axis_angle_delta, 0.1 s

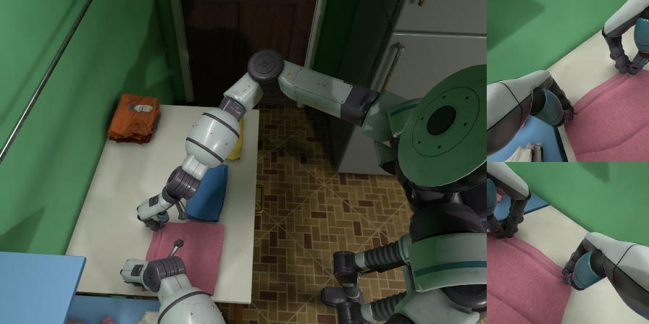R 842 -76 803, 0 6 -100, 99 12 1, 0, tips 18 46 154, 28 62 155, 5 64 154. L 839 110 803, -1 -6 -100, -99 14 0, 0, tips 20 -48 154, 28 -62 155, 5 -63 153. Base. Camera 519 466 1963, 3 -59 -81, -100 -7 1

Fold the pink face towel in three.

right position: 0.1 -0.3 -0.5; rotation: -0.91 0.41 -0.10 0.3; thumb: 0.7 3.0 -1.2; index: 0.1 -1.9 -0.8; middle: 0.2 -0.9 -0.4
left position: 0.0 0.2 -0.5; rotation: 0.73 0.69 0.03 0.3; gripper: 0.0; thumb: 0.5 -3.0 -1.2; index: 0.1 1.8 -0.8; middle: 0.1 0.8 -0.4
base: 0.0 0.0 0.0
